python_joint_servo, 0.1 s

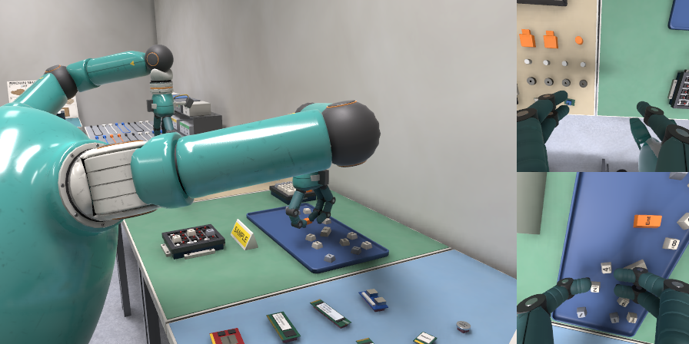R joints 116 79 -82 104 100 -84 55, 522 -253 42, 0 0 -100, 100 -7 0, 27, tips 0 -23 130, 12 21 131, -12 21 130. L joints 130 75 -73 108 -69 99 -49, 473 186 172, 1 0 -100, -41 -91 0, 97, tips 0 58 145, 12 -57 146, -12 -57 147. Torso joints 343. Base. Camera -238 -799 417, 71 65 -26, 67 -74 -3
right.servo_j([2.030, 1.371, -1.425, 1.817, 1.742, -1.474, 0.964])
right.gripper.move(0.027)
right.move_thumb(0.000, -0.023, 0.130)
right.move_index(0.012, 0.021, 0.131)
right.move_middle(-0.012, 0.021, 0.130)
left.servo_j([2.262, 1.306, -1.274, 1.893, -1.202, 1.723, -0.860])
left.gripper.move(0.097)
left.move_thumb(0.000, 0.058, 0.145)
left.move_index(0.012, -0.057, 0.146)
left.move_middle(-0.012, -0.057, 0.147)
torso.move(0.343)
base.move(0.000, 0.000, 0.000)

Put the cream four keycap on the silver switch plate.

right.servo_j([2.002, 1.363, -1.436, 1.791, 1.728, -1.453, 1.017])
right.gripper.move(0.028)
right.move_thumb(0.000, -0.023, 0.129)
right.move_index(0.012, 0.022, 0.131)
right.move_middle(-0.012, 0.022, 0.131)
left.gripper.move(0.098)
left.move_thumb(0.000, 0.058, 0.146)
